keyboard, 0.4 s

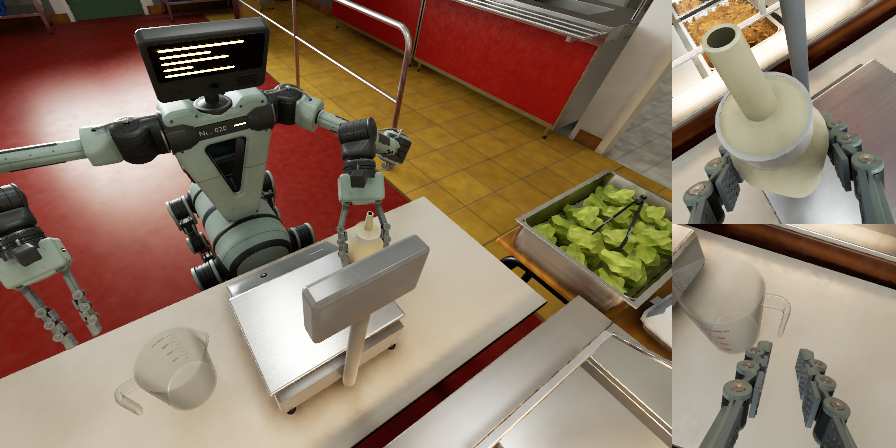R -423 548 256, 45 72 -53, -78 3 -63, 26. L 74 497 389, 8 69 -72, -99 0 -11, 62. Camera 1460, 3 72 69, 100 -4 0

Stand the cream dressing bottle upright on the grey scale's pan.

L> a74 f3 s28 e7 x8
